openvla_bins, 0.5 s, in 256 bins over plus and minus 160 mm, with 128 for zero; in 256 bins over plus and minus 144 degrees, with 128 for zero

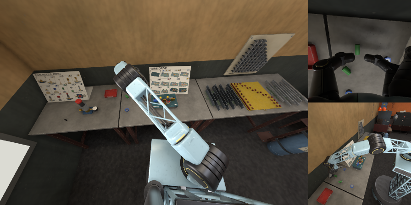R -258 -186 1149, 6 45 89, 99 -12 0, 24, tips 0 -25 158, 30 124 157, 0 23 160, -30 124 157. Base. Camera 1769, 0 -56 -83

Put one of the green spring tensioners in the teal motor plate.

127 137 141 128 128 127 40 128 128 128 128 128 128 128 128 128 128 128 128 128 128 128
